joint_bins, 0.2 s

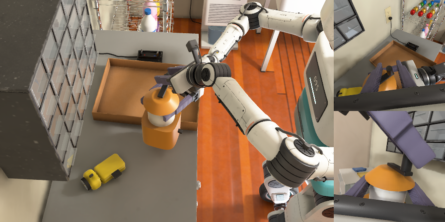R joints 68 40 -81 100 -33 -10 -75, 618 21 238, 64 77 0, 77 -64 0, 88. L joints 123 23 -110 93 -83 37 -150, 592 -53 314, 54 -54 -64, -71 -70 0, 42. Torso joints 387. Camera 542 760 1215, 3 -60 -80, -100 -6 0

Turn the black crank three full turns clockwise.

129 129 128 128 128 129 128 156 141 140 131 139 140 136 123 85 127
